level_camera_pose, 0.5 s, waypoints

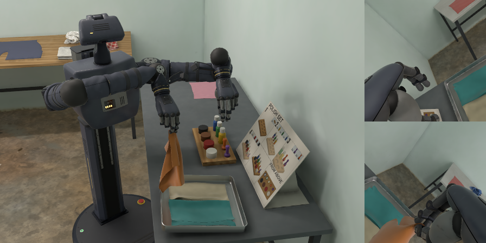R -42 727 1180, 3 99 -10, 38 -10 -92, 0, tips 17 33 124, 24 45 124, 6 44 124, -10 43 56, -22 42 51. L 145 697 1243, 3 99 -10, -16 10 98, 50, tips 15 -14 124, 24 -79 126, 7 -80 125, -10 -40 66, -22 -39 60. Base. Camera 1070, -1 50 86, 100 1 0
R490682545503599490538490408000t500500500i500500500m500500500r500500500l500500500 L536674561503599490484510598050t500500500i500500500m500500500r500500500l500500500 B500500500

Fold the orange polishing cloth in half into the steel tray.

R491688544503599490536489407000t500518494i496493497m499494496 Lr500499499
